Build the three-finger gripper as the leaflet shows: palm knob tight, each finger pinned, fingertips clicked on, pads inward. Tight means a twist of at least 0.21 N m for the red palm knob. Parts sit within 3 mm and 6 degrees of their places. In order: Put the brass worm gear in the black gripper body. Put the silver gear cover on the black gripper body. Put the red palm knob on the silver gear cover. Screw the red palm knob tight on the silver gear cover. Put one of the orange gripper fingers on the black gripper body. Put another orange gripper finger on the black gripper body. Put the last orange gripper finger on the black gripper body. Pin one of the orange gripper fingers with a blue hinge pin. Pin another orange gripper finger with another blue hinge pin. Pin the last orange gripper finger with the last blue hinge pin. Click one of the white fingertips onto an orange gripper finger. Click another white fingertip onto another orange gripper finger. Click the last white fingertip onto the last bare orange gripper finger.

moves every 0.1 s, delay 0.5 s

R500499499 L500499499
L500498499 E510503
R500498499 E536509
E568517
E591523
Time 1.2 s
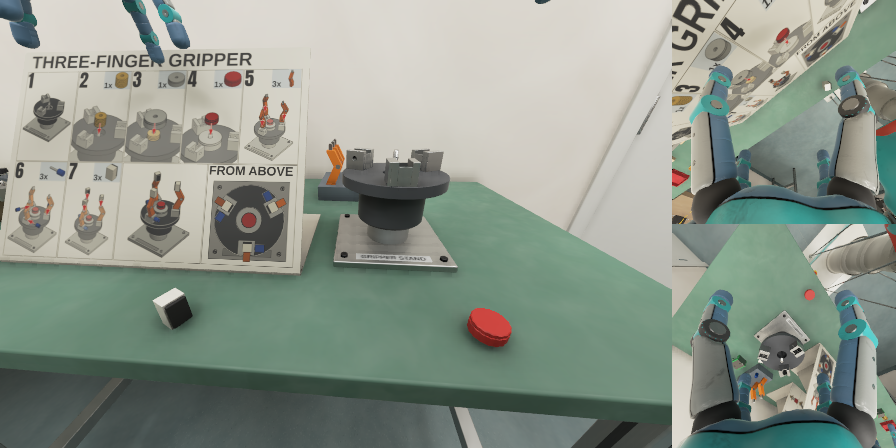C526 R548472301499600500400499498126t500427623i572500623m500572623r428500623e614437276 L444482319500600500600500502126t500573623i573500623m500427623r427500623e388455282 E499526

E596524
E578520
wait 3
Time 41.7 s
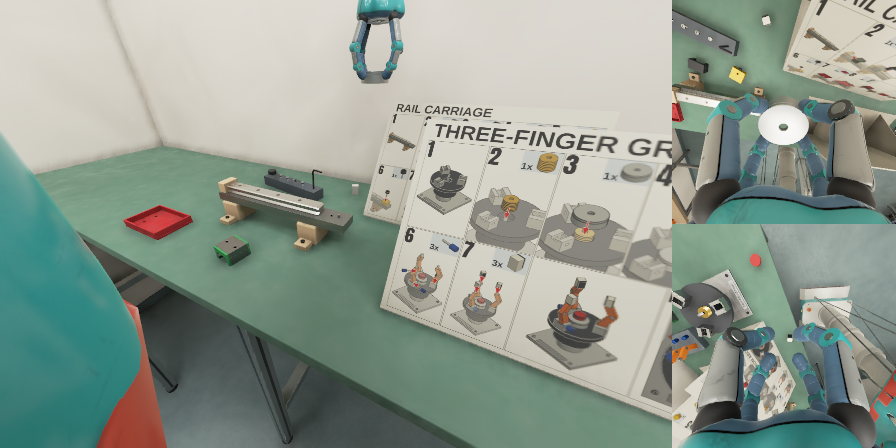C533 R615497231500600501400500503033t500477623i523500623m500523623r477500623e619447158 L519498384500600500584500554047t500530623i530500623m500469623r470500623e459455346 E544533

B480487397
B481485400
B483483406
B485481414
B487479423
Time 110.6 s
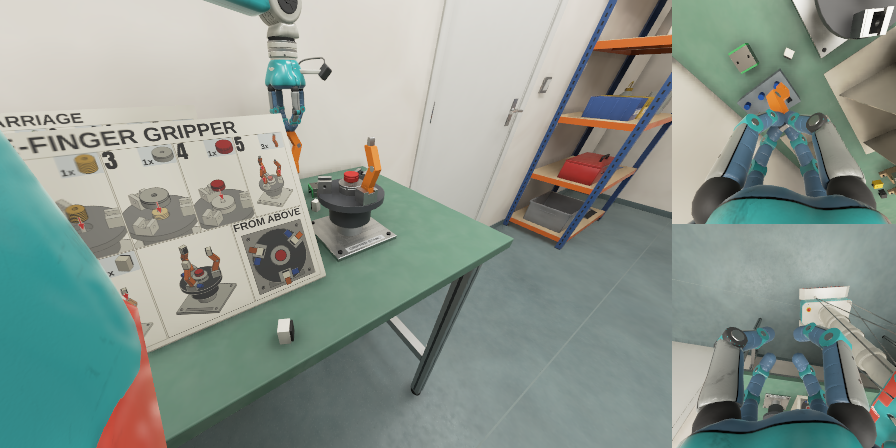C533 R615497231500600500400500503033t500477623i523500623m500523623r477500623e619447158 L472524395499600499565500424006t500509624i507500623m500490624r491500624e422460344 E544533

L547490478499489500500
L539500481499491500500
L529507486500493500500
L515506492
hold
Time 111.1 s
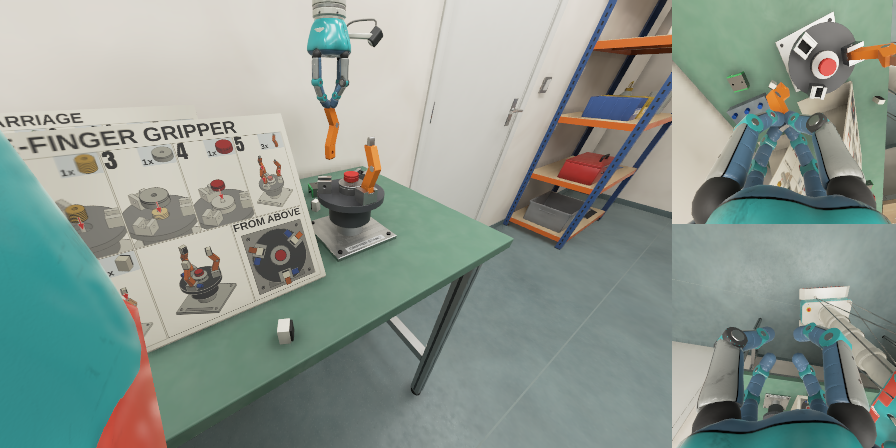C533 R615497231500600500400500503033t500477623i523500623m500523623r477500623e619447158 L499510383499600498580500441006t500509624i507500623m500490624r491500624e435456346 E544533

L499498499500499499500
hold
L499498499500500500500
L499499499
L499503500500500501500
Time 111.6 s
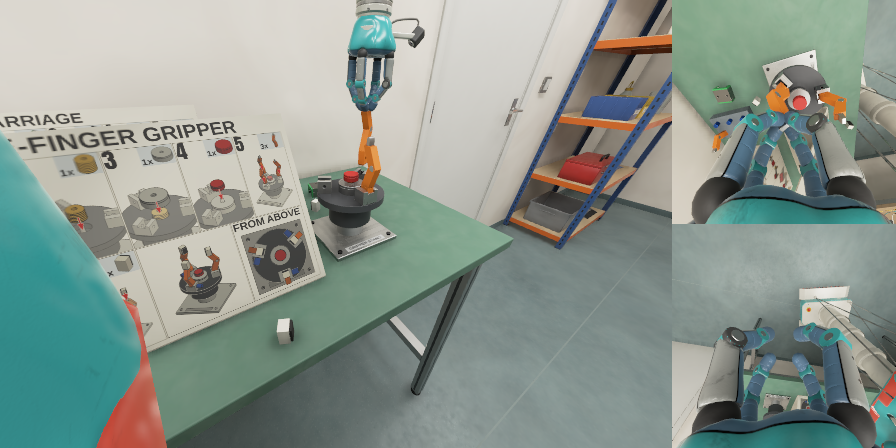C533 R615497231500600500400500503033t500477623i523500623m500523623r477500623e618447158 L515511376499600497587500451006t500509624i507500623m500490624r491500624e449458347 E544533

L500507501500500501500
L500508501
L499508501
L499507500
L499505499
L499502499
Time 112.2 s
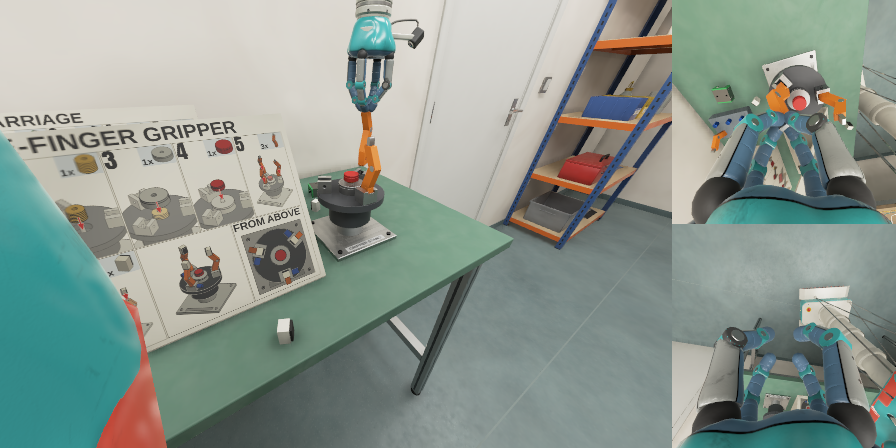C533 R615497231500600500400500503033t500477623i523500623m500523623r477500623e619447158 L515512376499600497588500452006t500509624i507500623m500490624r491500624e449458347 E544533

hold
hold
hold
L500502499
L500505499
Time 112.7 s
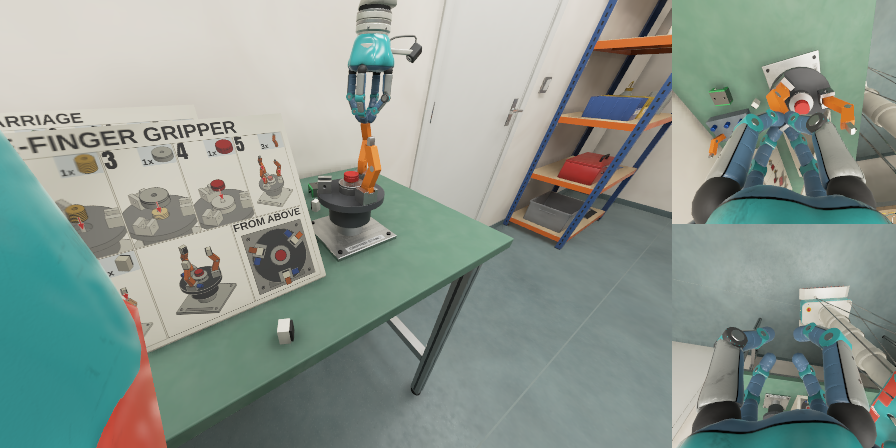C533 R615497231500600500400500503033t500477623i523500623m500523623r477500623e619447158 L515517376498600497588500452006t500509624i507500623m500490624r491500624e450460347 E544533

L499507499
L499506499
L500505499
L500503500
L499501500
hold
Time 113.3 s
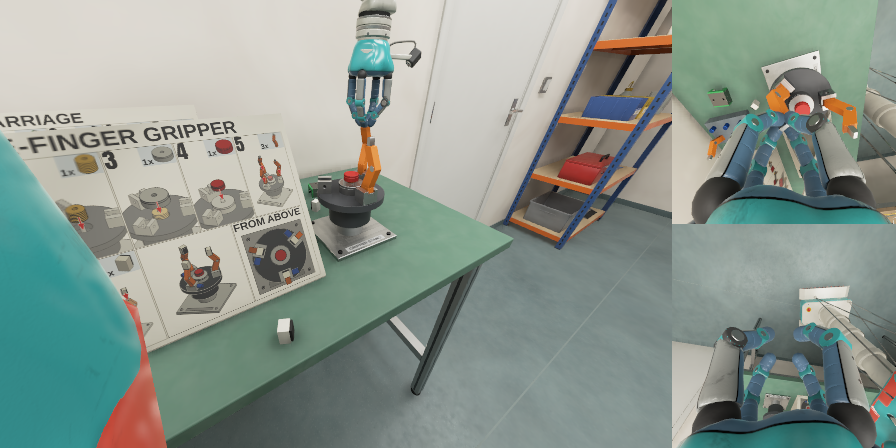C533 R615497231500600500400500503033t500477623i523500623m500523623r477500623e619447158 L515519376498600497588500452006t500509624i507500623m500490624r491500624e450461347 E544533

Lt500488493i486499491m499518490r517499490
Lt500486492i484499490m499520488r519499488
Lt500489494i487500492m499516491r515500491
Lt500496498i495500497m500506497r505500497
Lt500501500i501500500m500499500r499500500
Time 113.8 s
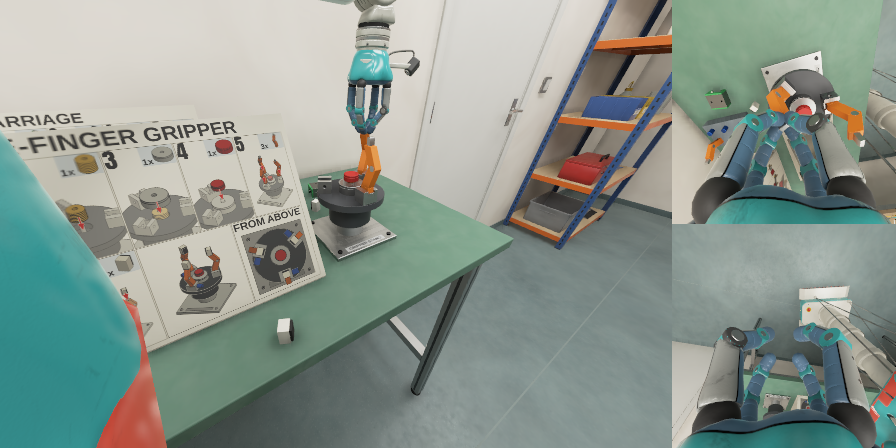C533 R615497231500600500400500503033t500477623i523500623m500523623r477500623e619447158 L515522376498600497588500452006t500509624i507500623m500490624r491500624e450463347 E544533

Lt500502500i502500500m500498500r498500500
Lt500503500i503500500m500497500r497500500
Lt500504500i504500500m500496500r496500500
L500499499t500508499i510500500m500493499r492500499
Lt500506500i511500501m500495500r494500500
Li511500501m500497500
Lt500501500i504500501m500499500
L499497499i499500500
L499492499i498500500
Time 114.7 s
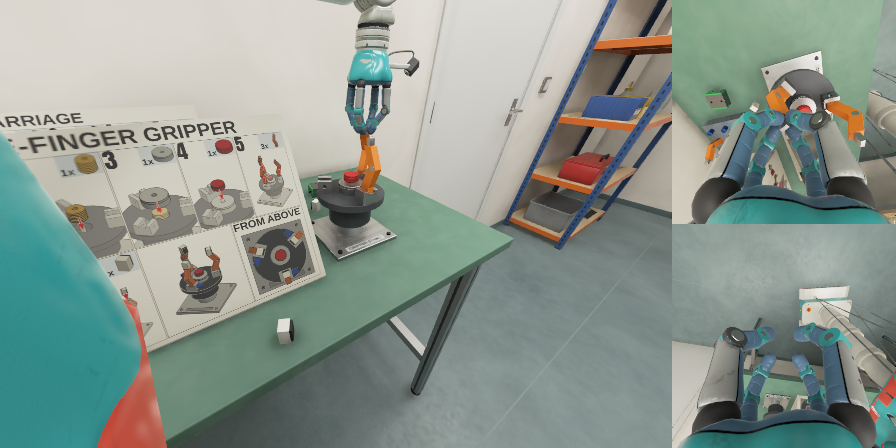C533 R615497231500600500400500503033t500477623i523500623m500523623r477500623e619447158 L515522376498600497588500452012t500512624i509500622m500486624r488500623e450463347 E544533

L499485499
L499480499
L499478500
L499476500
L499476499e503486499
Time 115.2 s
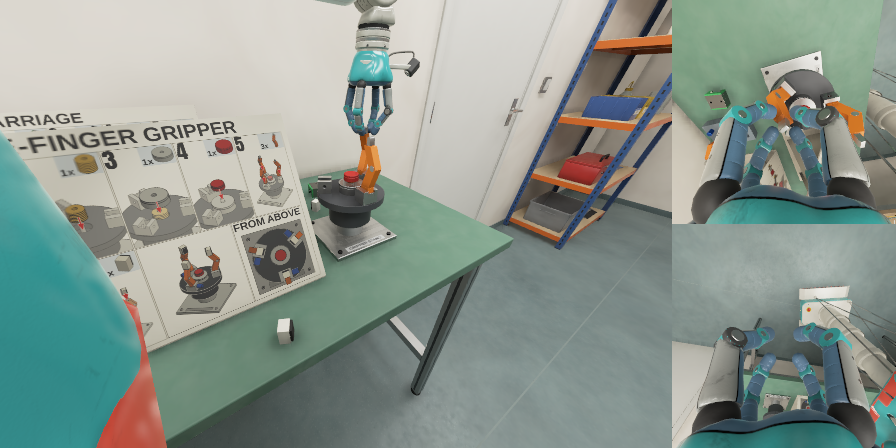C533 R615497231500600500400500503033t500477623i523500623m500523623r477500623e619447158 L515522376498600497588500452022t500518623i520500623m500482623r482500623e450463347 E544533

L499484499
L499493499
hold
hold
L489503506500488501500
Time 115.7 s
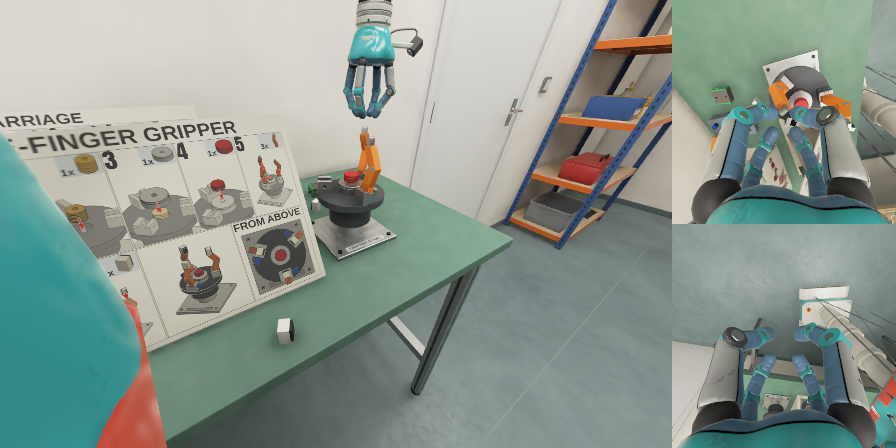C533 R615497231500600500400500503033t500477623i523500623m500523623r477500623e619447158 L515514376498600497588500452023t500518623i518500623m500482623r482500623e450459347 E544533

L478508512501476501500
L472511515501472500500
L471510515501471500500
L472510514501471501500
L473510514501471501500
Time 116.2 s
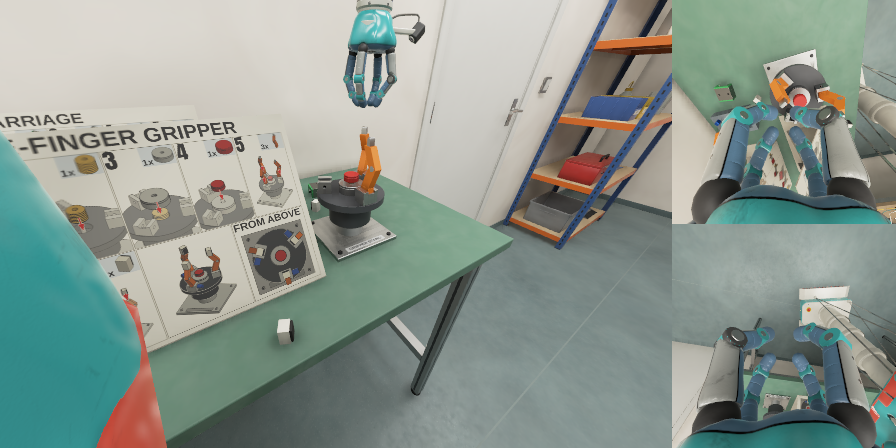C533 R615497231500600500400500503033t500477623i523500623m500523623r477500623e619447158 L515509376498600497588500452023t500518623i518500623m500482623r482500623e450456346 E544533

L473510514501471500500
L472510515501471500500
L472510515501471500500
L473510514501471500500
L473510514500471500500
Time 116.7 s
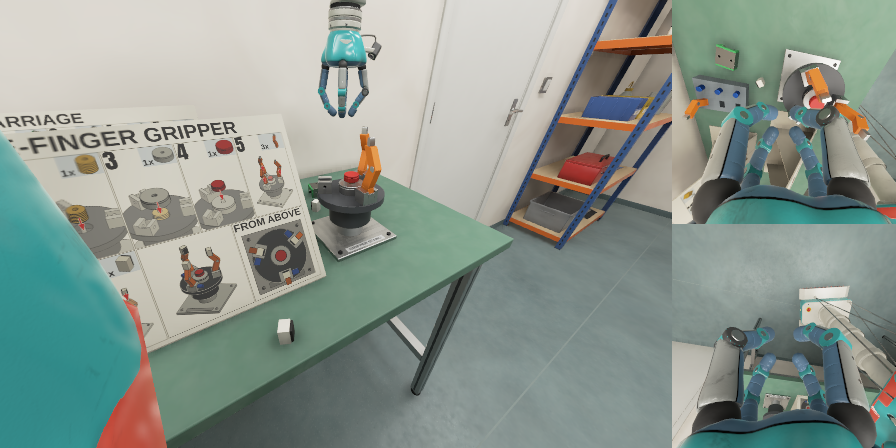C533 R615497231500600500400500503033t500477623i523500623m500523623r477500623e619447158 L501515384498600498600502500023t500518623i518500623m500482623r482500623e441458347 E544533

L472510515500471500500
L472510515501471500500
L473510514501471500500
L473510514501471501500
L473510515500471501500
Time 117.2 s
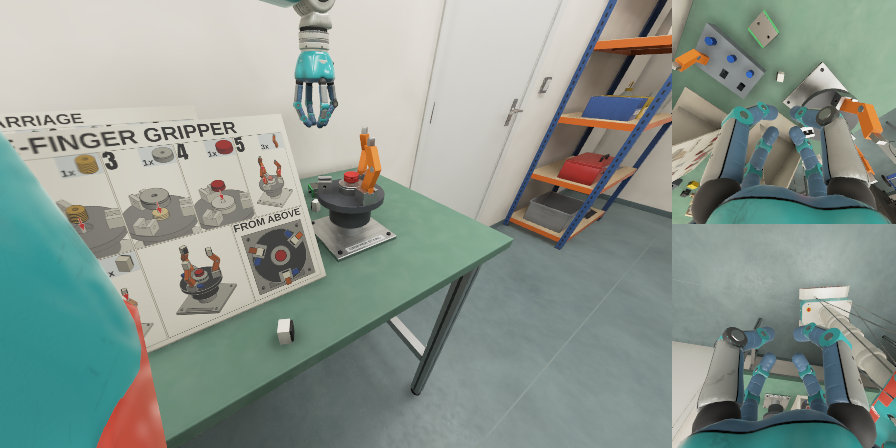C533 R615497231500600500400500503033t500477623i523500623m500523623r477500623e619447158 L487522392499600499585502552023t500518623i518500623m500482623r482500623e432460346 E544533

L473511515500471500500
L473510514501471500500
L473510514501471500500
L473510514501471500500
L473510514501471500500
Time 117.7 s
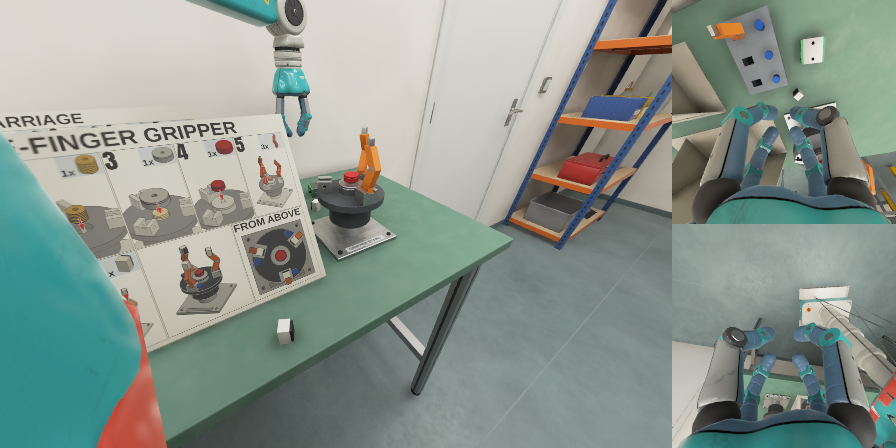C533 R615497231500600500400500503033t500477623i523500623m500523623r477500623e619447158 L472528400499600499545502589023t500518623i518500623m500482623r482500623e427462346 E544533

L473510514500472500500
L474510514500473500500
L478508512501476500500
L487504506501486500500
L495500502
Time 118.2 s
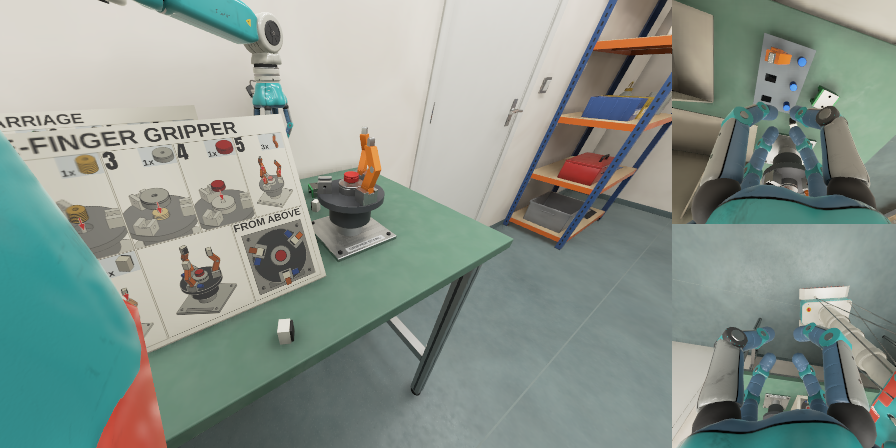C533 R615497231500600500400500503033t500477623i523500623m500523623r477500623e619447158 L457535408499600499492501600023t500518623i518500623m500482623r482500623e425466345 E544533

L499498500
L500498499500500500500
hold
hold
L498506500
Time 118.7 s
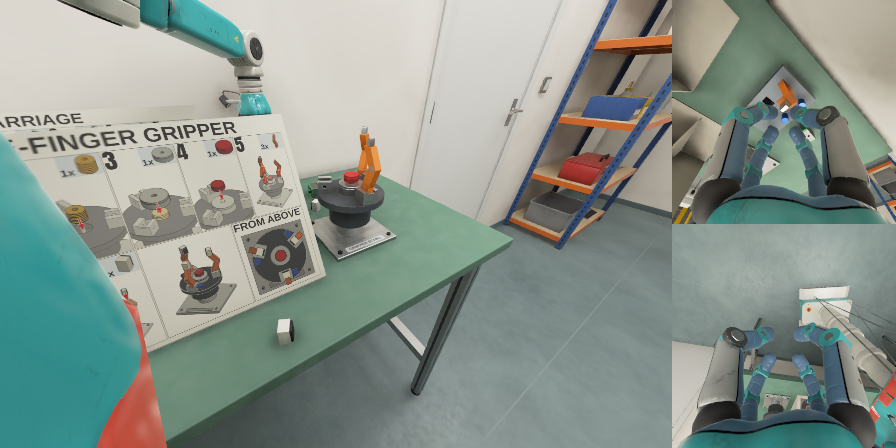C533 R615497231500600500400500503033t500477623i523500623m500523623r477500623e619447158 L446540414500600500450500587023t500518623i518500623m500482623r482500623e427471346 E544533

L497515500
L498518500
L499514500500500500500
L500507499
hold
hold
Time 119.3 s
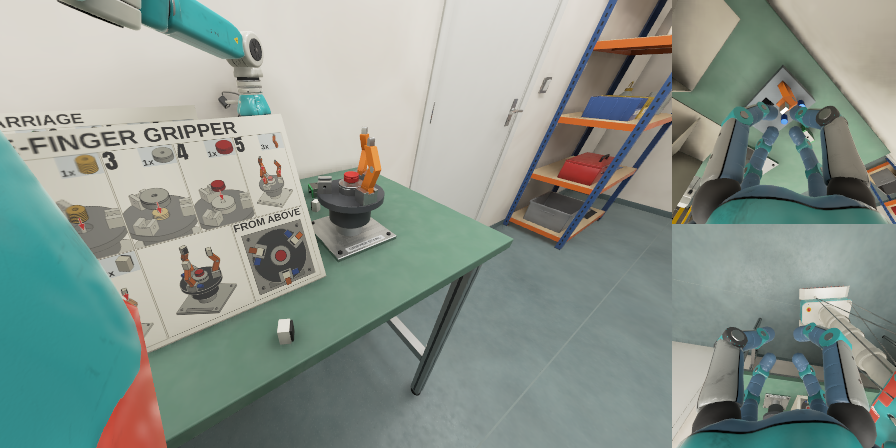C533 R615497231500600500400500503033t500477623i523500623m500523623r477500623e619447158 L445541415500600500450500586023t500518623i518500623m500482623r482500623e428472346 E544533

L499498500
hold
hold
Lt500495500i496500500m500504500r505500500
Li495500500m500505500
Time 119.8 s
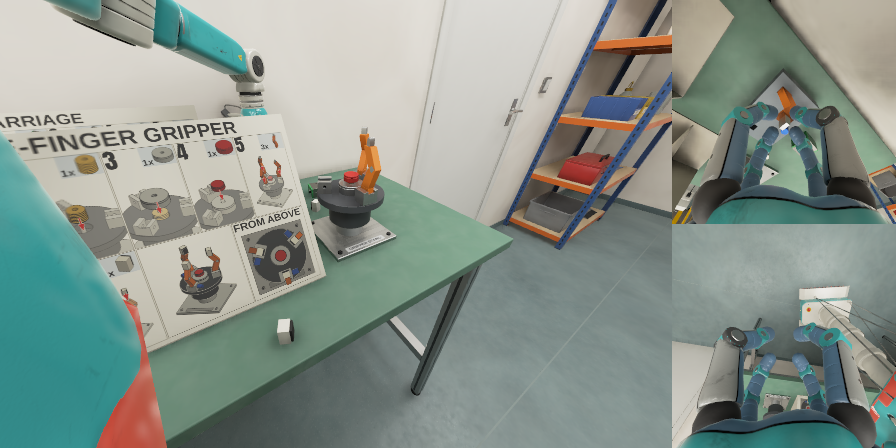C533 R615497231500600500400500503033t500477623i523500623m500523623r477500623e619447158 L445548414499600499450500586023t500518623i518500623m500482623r482500623e430476346 E544533

Lt500494500i495500500m500505500r506500500
Lt500494500i495500500m500506500r506500500
Lt500495500i495500500m500506500r506500500
Lt500494500i495500500m500506500r506500500
L499497499t500499499i494500499m500501499r507500499
L499492499i494500500r501500499
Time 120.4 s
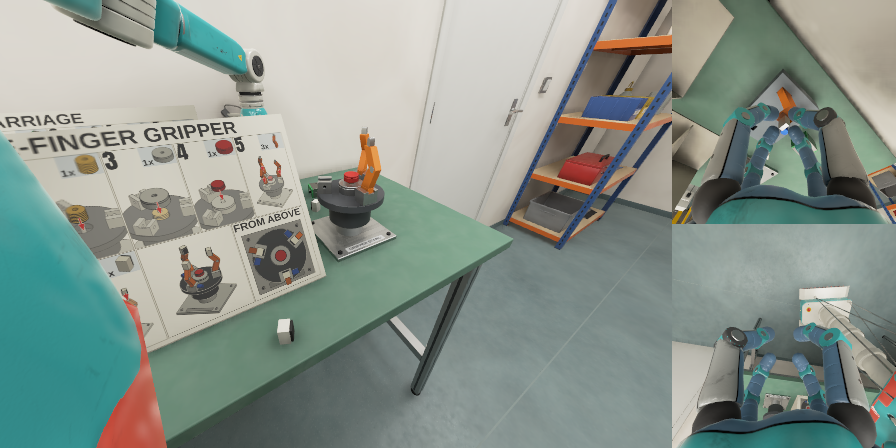C533 R615497231500600500400500503033t500477623i523500623m500523623r477500623e619447158 L445548415499600500450500586017t500515623i516500623m500484623r485500624e430476346 E544533

L499487500t500496498i498500499m500505498r504500498
L500483500t500491496i492500495m500513495r511500494
L500483499t500487494i485500490m500519490r519500489
L499480499i486500491m500518490
L499478499r517500490
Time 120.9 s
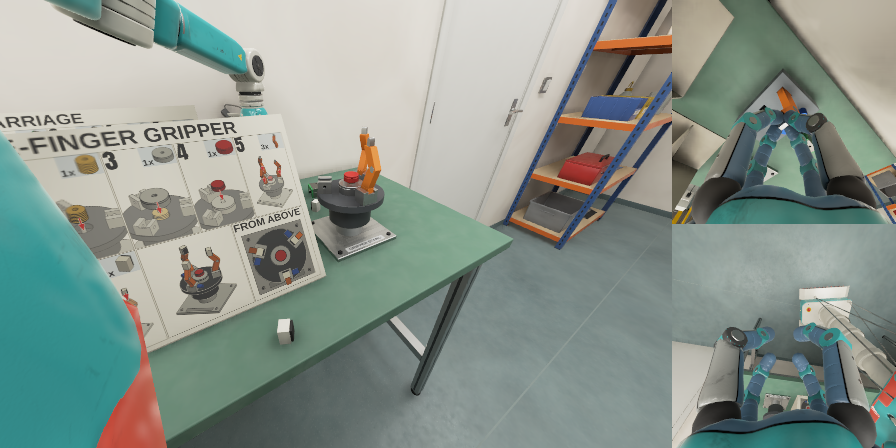C533 R615497231500600500400500503033t500477623i523500623m500523623r477500623e619447158 L445548415499600500450500586008t500510624i510500624m500488625r490500625e430476346 E544533

L499485499
hold
hold
hold
L505493494500512500500
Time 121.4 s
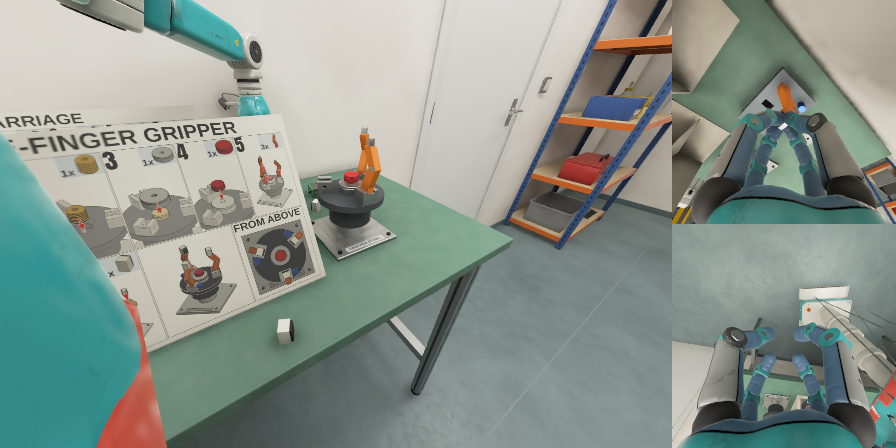C533 R615497231500600500400500503033t500477623i523500623m500523623r477500623e619447158 L445540415499600500450500586006t500508624i508500623m500489624r492500624e428472346 E544533

L511488488500524500500
L512486485500528500500e488484497
L512487485500528500500
L512488486500529500500
L512488486500529500500
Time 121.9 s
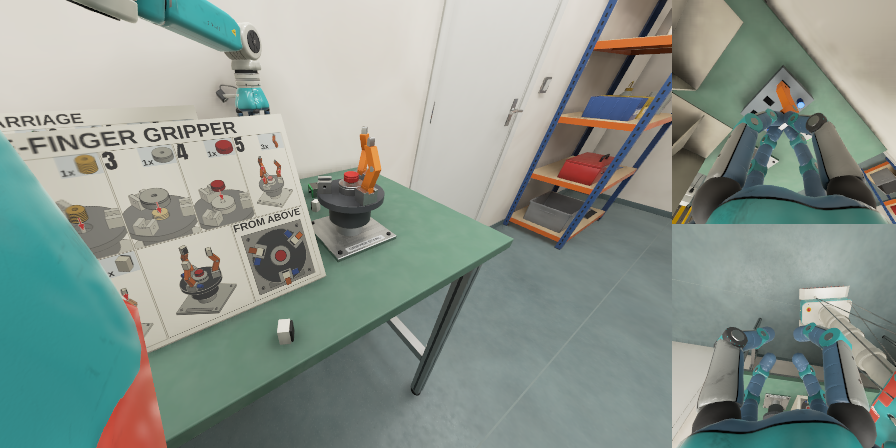C533 R615497231500600500400500503033t500477623i523500623m500523623r477500623e619447158 L445537415499600500450500586006t500508624i508500623m500489624r492500624e427470346 E544533

L512487486500528500500
L512487486500528500500
L513487486500529500500
L512487486500529500500
L512488486499528500500
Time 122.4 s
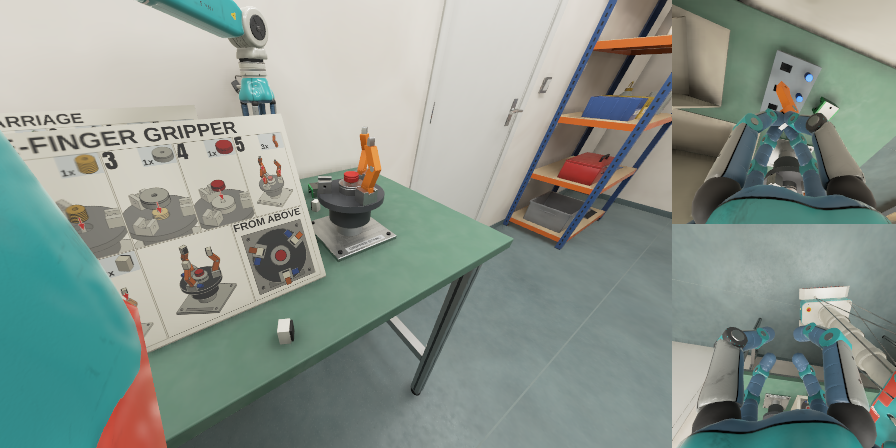C533 R615497231500600500400500503033t500477623i523500623m500523623r477500623e619447158 L451531408499600500497500600006t500508624i508500623m500489624r492500624e421463344 E544533

L512488486499528500500
L512487486500528500500
L512487486500528500500
L512487486500529500500
L513487486500529500500
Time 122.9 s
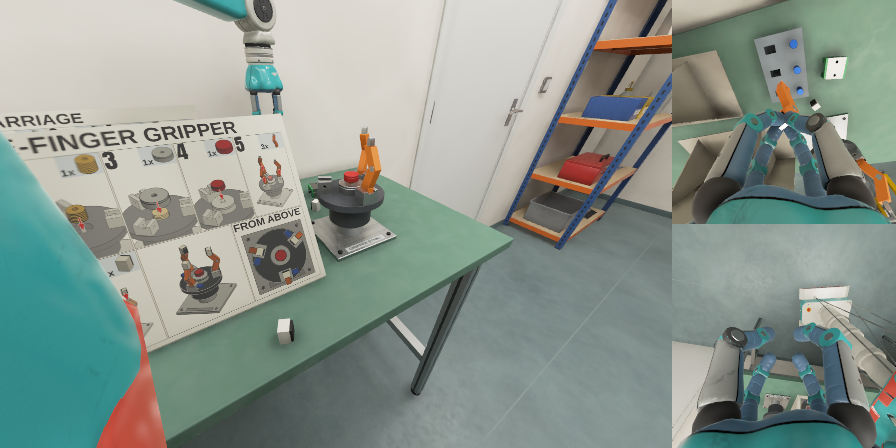C533 R615497231500600500400500503033t500477623i523500623m500523623r477500623e619447158 L458525401499600500549500587006t500508624i508500623m500489624r492500624e417459342 E544533

L512488485500528501500
L512488485499528501500
L513488486499528500500
L513488486499529500500
L513489485500529500500e503494500
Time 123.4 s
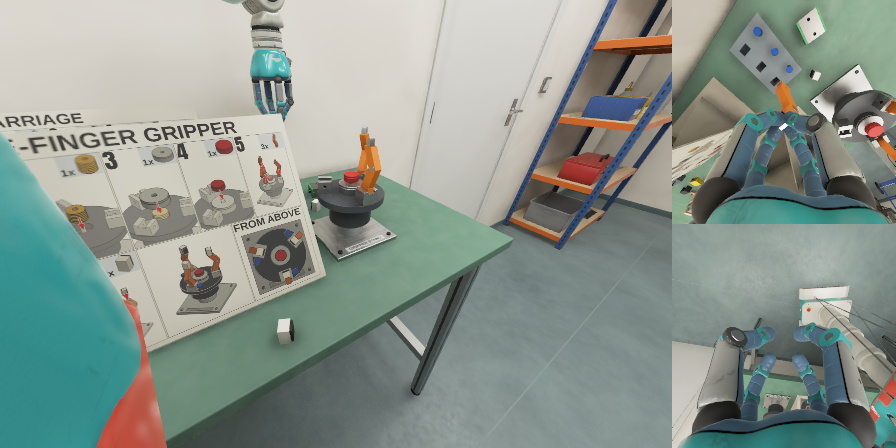C533 R615497231500600500400500503033t500477623i523500623m500523623r477500623e619447158 L466520393499600501587501550006t500508624i508500623m500489624r492500624e416457341 E544533

L513489485500528500500
L512489485500528501500
L513490485499529501500
L514491485499529500500
L514492484499528500500
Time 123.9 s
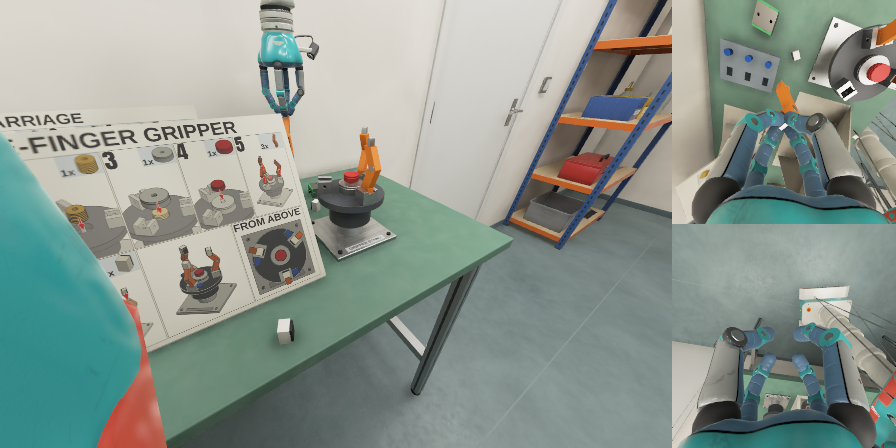C533 R615497231500600500400500503033t500477623i523500623m500523623r477500623e619447158 L473514386498600500600502498006t500508624i508500623m500489624r492500624e417455341 E544533

L513493484500528501500
L513494484500528501500
L514495485499528500500
L515496485499529500500
L514499484499529501500
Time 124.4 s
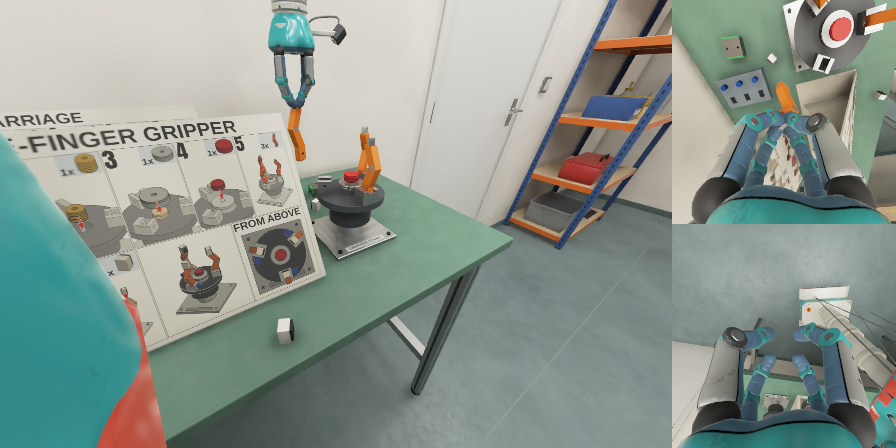C533 R615497231500600500400500503033t500477623i523500623m500523623r477500623e619447158 L480509378498600501585502447006t500508624i508500623m500489624r492500624e419453342 E544533

L513502484500528501500e508498502
L513505485500528500500
L511506487499526500500
L507505492499516500500
hold
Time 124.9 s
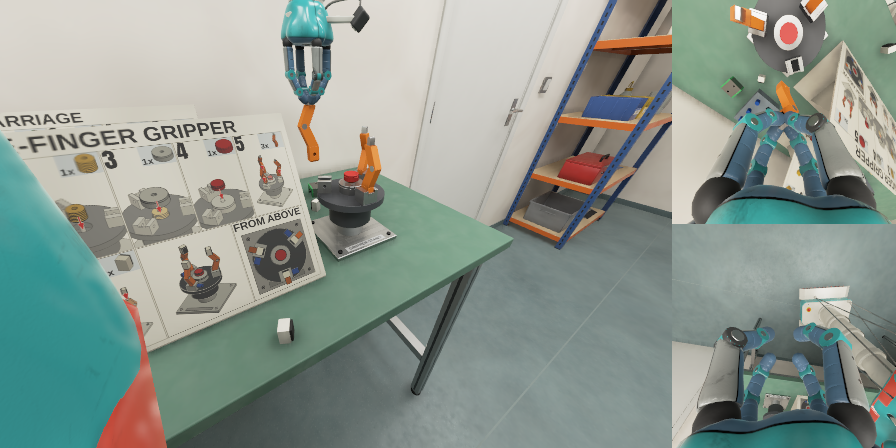C533 R615497231500600500400500503033t500477623i523500623m500523623r477500623e619447158 L487507371497600501551502414006t500508624i508500623m500489624r492500624e422453343 E544533

L499498499
L499497499500500500500
L499498499
L499502499
L497506499501500501500
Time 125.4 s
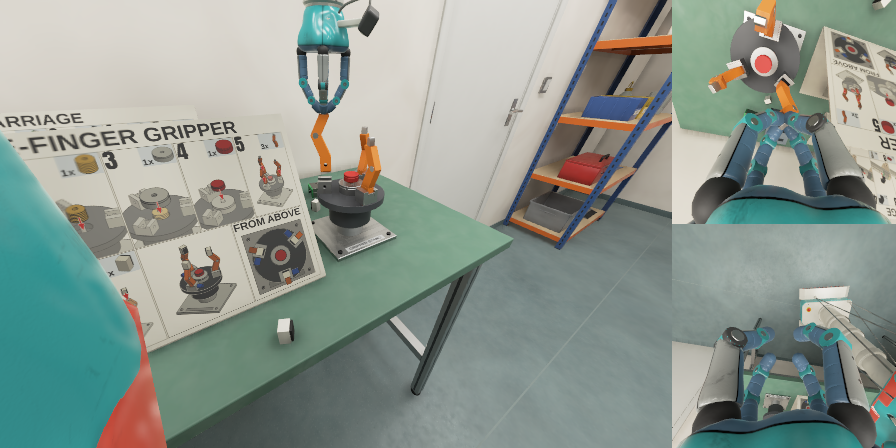C533 R615497231500600500400500503033t500477623i523500623m500523623r477500623e619447158 L495511363497600501502501400006t500508624i508500623m500489624r492500624e426454344 E544533

L497507498501501501500
L498506498
L499505499
L500505500
L500505500
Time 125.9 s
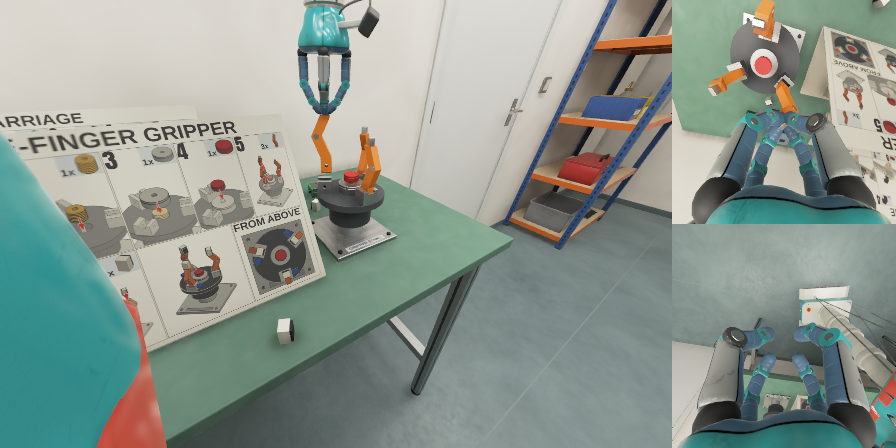C533 R615497231500600500400500503033t500477623i523500623m500523623r477500623e619447158 L495511363497600501501501400006t500508624i508500623m500489624r492500624e426454344 E544533

L499504499
L499502499m499518490
Lm499518490
Lm499518490
Lm499518490
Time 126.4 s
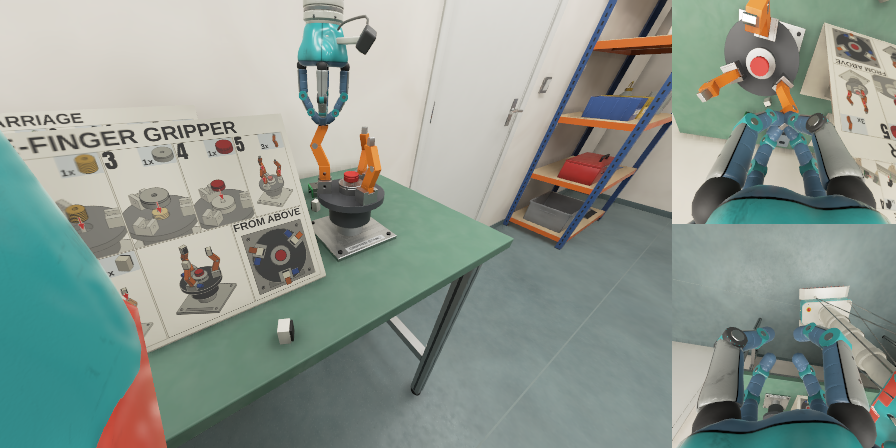C533 R615497231500600500400500503033t500477623i523500623m500523623r477500623e619447158 L494515363496600502500502400006t500508624i508500623m500489624r492500624e426456344 E544533

Lm499518490
L499501499m499518490
L499505499m499518490
L500507500m499518490
L500506500m499518490
L500505499m499518490
L499504499m499518490
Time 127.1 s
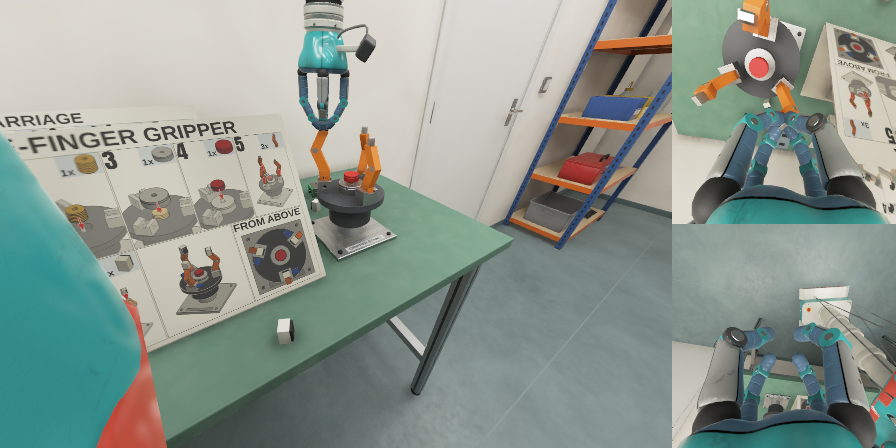C533 R615497231500600500400500503033t500477623i523500623m500523623r477500623e619447158 L494517363496600502500502400006t500508624i508500623m500489624r492500624e426457344 E544533

Lm499518490
Li486500492m498519489r517500490
Lt500487493i484500490m499520488r519500488
Lt500486492i482500489m499522486r521500487
Lt500489494i486500492m499518490r517500490
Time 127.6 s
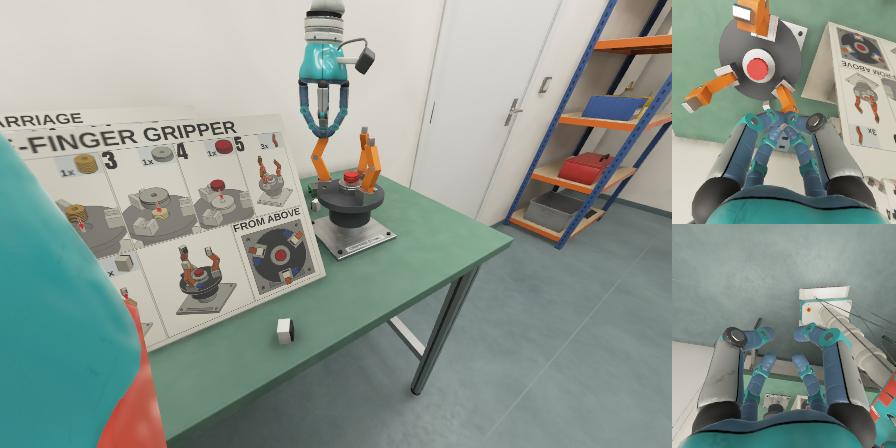C533 R615497231500600500400500503033t500477623i523500623m500523623r477500623e619447158 L494521363496600502500502400006t500508624i508500623m500489624r492500624e426458345 E544533

Lt500496498i495500497m500506497r506500497
Lt500501500i501500500m500499500r499500500
Lt500502500i502500500m500498500r498500500
Lt500503500i503500500m500497500r497500500
Lt500504500i504500500m500496500r496500500
L500499499t500508499i509500500m500493499r491500499
Lt500506499i507500500m500495499r493500499
Lm500497499
Lr498500500
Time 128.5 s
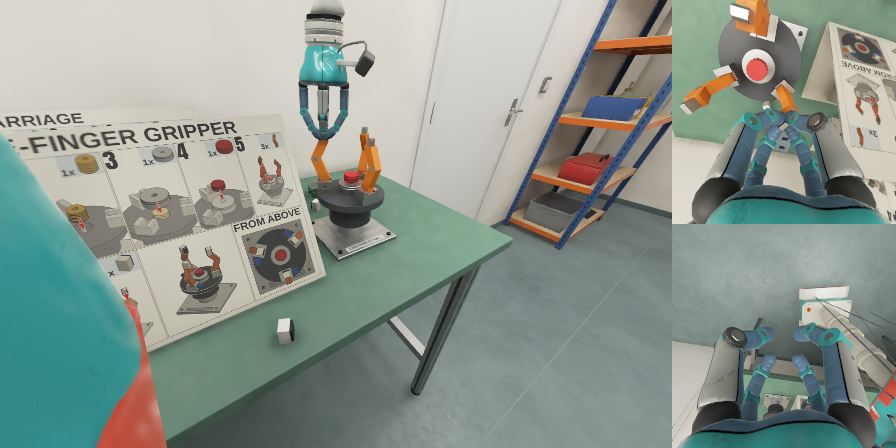C533 R615497231500600500400500503033t500477623i523500623m500523623r477500623e619447158 L494521363496600502500502400009t500510624i509500623m500488624r490500624e426458345 E544533

L499497500
L499491500
L499484499
L499479499
L499475499
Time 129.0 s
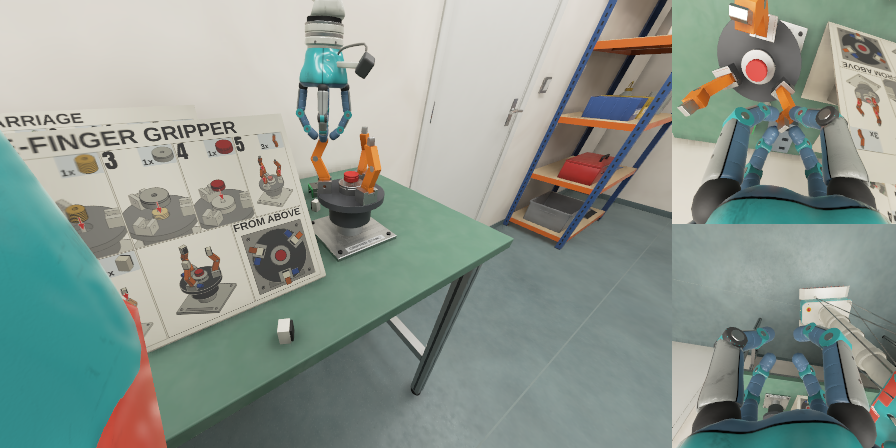C533 R615497231500600500400500503033t500477623i523500623m500523623r477500623e619447158 L494522363496600502500502400022t500518623i517500623m500482623r482500623e426459345 E544533

L499468500
L500462499
L499464499
L499471499
L499483499
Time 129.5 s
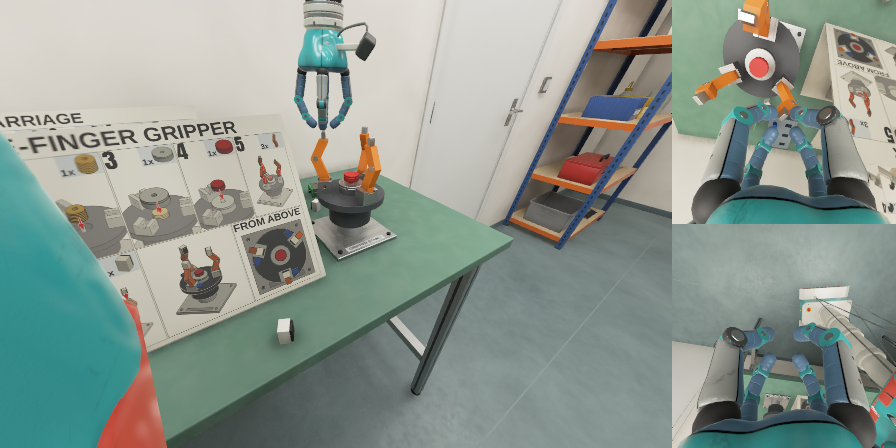C533 R615497231500600500400500503033t500477623i523500623m500523623r477500623e619447158 L494517363497600502500502400023t500518623i518500623m500482623r482500623e426457344 E544533

hold
hold
hold
hold
Rt500499500i501500500r499500500
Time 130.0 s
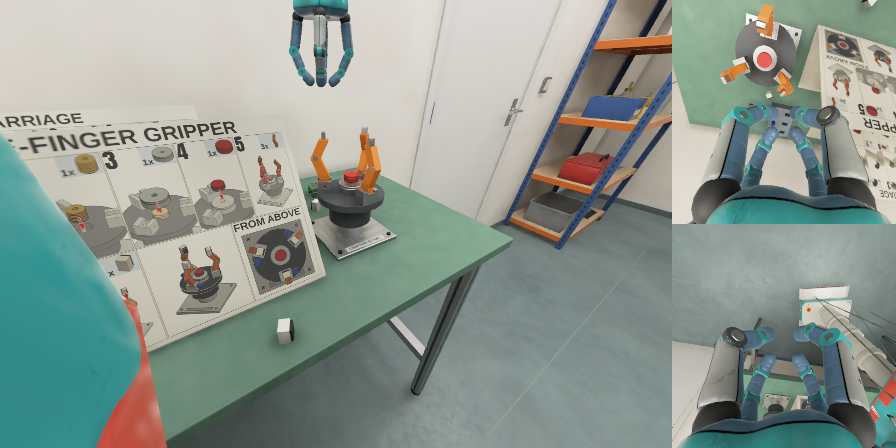C533 R615497231500600500400500503033t500477623i523500623m500523623r477500623e619447158 L494499363497600502500502400023t500518623i518500623m500482623r482500623e426451343 E544533

Rt500493502i510500503m500507502r489500503
Rt500477504i533500504m500523504r467500504
Rt500461502i555500496m500539502r444500496
Rt500461499i561500485m500542498r440500485
Rt500471496i544500482m500531496r456500482
Rt500484496
Ri509500493r489500492
hold
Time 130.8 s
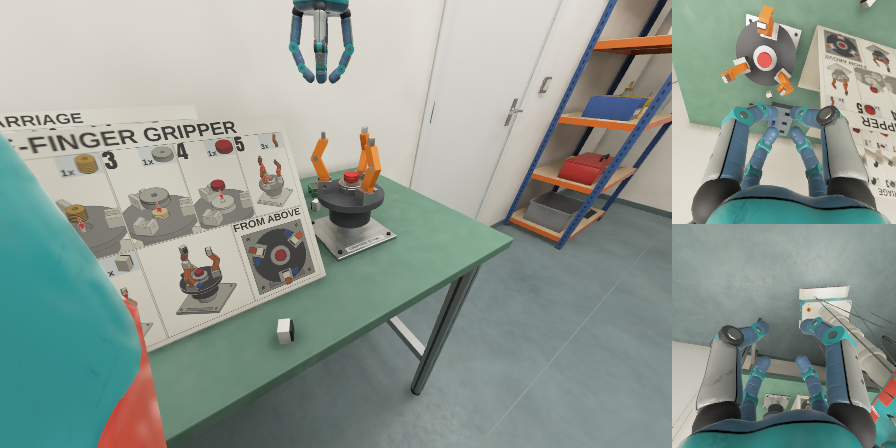C533 R615497231500600500400500503058t500464627i541500628m500535627r459500628e619447158 L494499363496600502500502400023t500518623i518500623m500482623r482500623e426451343 E544533

Rt500501500 B500500499
Rt500501500i503500497r499500499 B500500491
Ri502500498 B500500475
R500498498 L500498499 B500499456
R500499497i503500497 L501498499 B500498444
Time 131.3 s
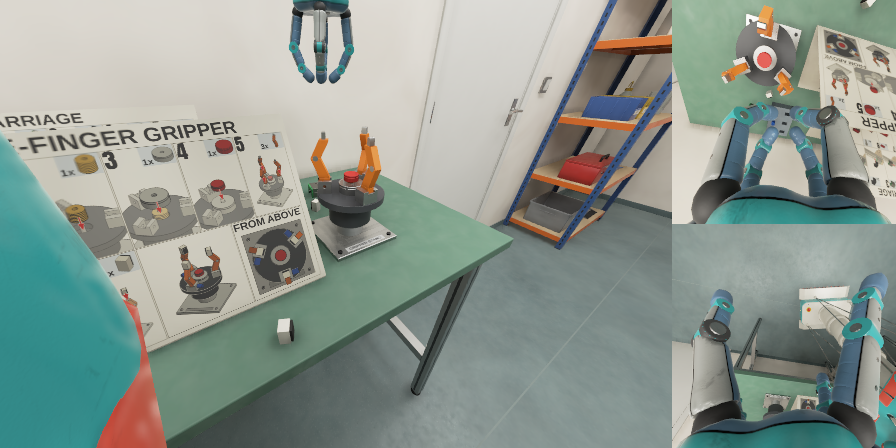C533 R615497231500600500400500503126t500427623i592500613m500572624r405500610e619447158 L494499363496600502500502400023t500518623i518500623m500482623r482500623e426451343 E544533

L502498499 B500497438
B500495436
Ri502500498 B500493440
R499498499 B500491452
B499489469
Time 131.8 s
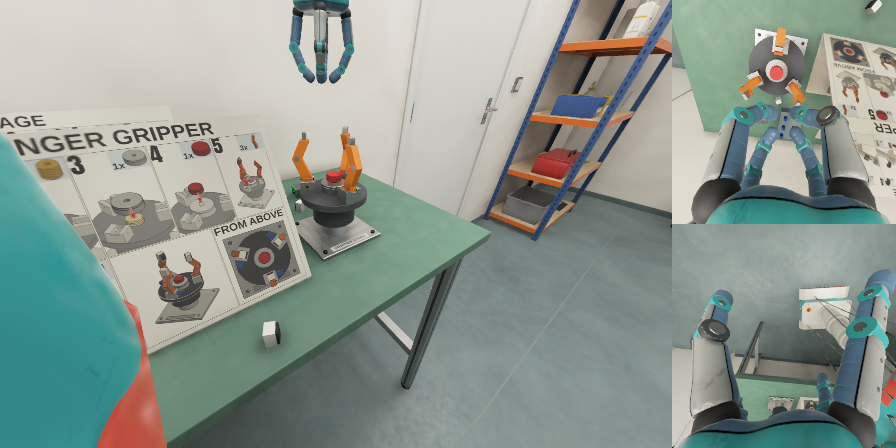C533 R615497230500600500400500503126t500428623i594500611m500572624r405500610e620447160 L494499363497600502500502400023t500518623i518500623m500482623r482500623e424451342 E544533

B499488486
R498498502 L496499501 B503487495
Ri502500498 L496498499 B511486499
B522486509
B532487520
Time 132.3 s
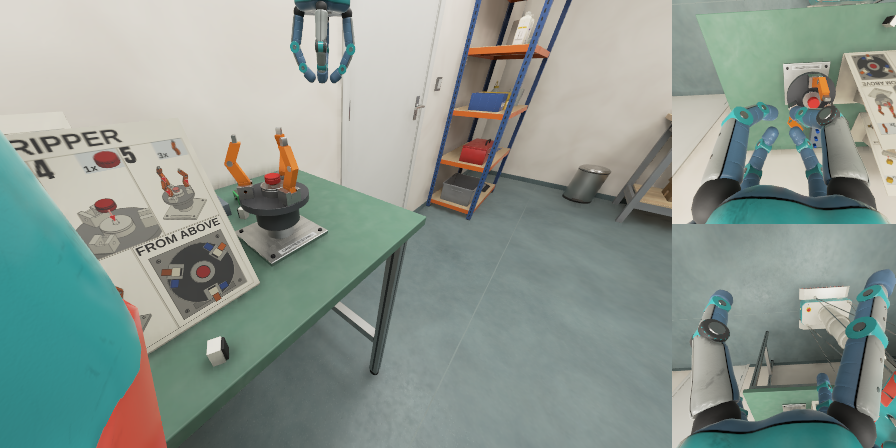C533 R615497230500600500400500503126t500427623i594500611m500572624r405500610e619447159 L494499363496600502500502400023t500518623i518500623m500482623r482500623e425451343 E544533

Ri502500498 B540488524
B548489526
B555490528
Ri502500498 B561492530
Ri504500496 B566493532
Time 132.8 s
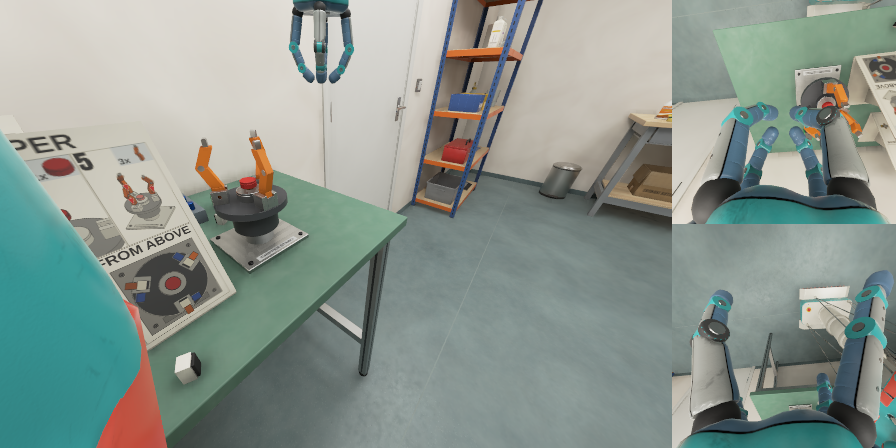C533 R615497231500600501400500503126t500427623i593500612m500572624r405500610e618448157 L494498363497600503500503400023t500518623i518500623m500482623r482500623e425451343 E544533

B569495534
B570497534
B569498530
B568499524
B565500522
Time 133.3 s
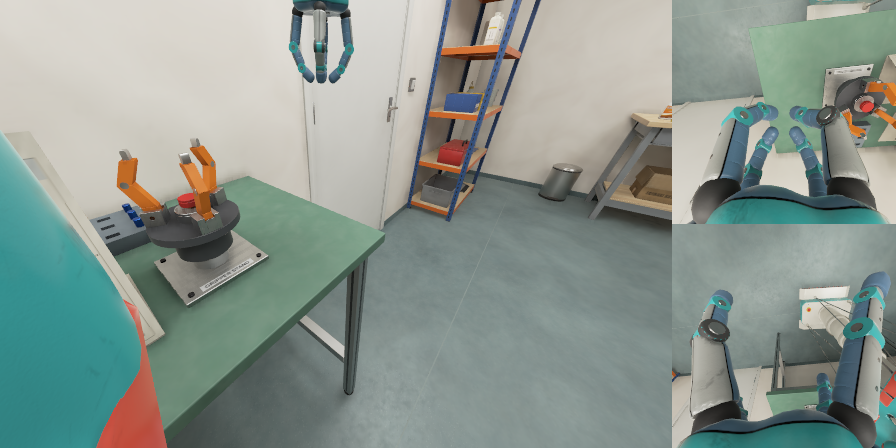C533 R615497231500600500400500503126t500427623i592500613m500572624r405500610e616447155 L494499363496600502500502400023t500518623i518500623m500482623r482500623e424451341 E544533

B560501521
B554502518
B547503514
B539503509
B530504505
